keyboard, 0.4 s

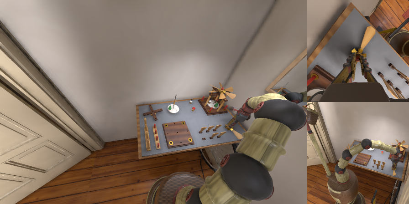R 663 771 462, 0 100 1, -58 1 -81, 13. Base. Camera 829, 0 72 69, 100 0 0

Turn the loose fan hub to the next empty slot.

> z13
